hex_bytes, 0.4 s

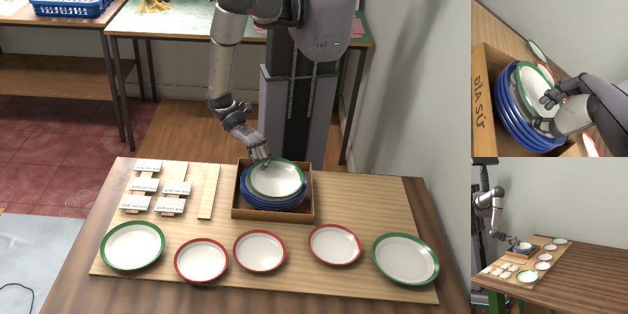R 71 723 878, 24 93 -28, 59 -37 -72, 19, tips 13 22 105, 19 53 105, 6 53 105, -8 34 54. Base. Camera 796, 0 62 78, 100 -1 0

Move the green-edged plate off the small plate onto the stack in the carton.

7EF77C770800800800BFF800800800800800800800800800800800800800800800
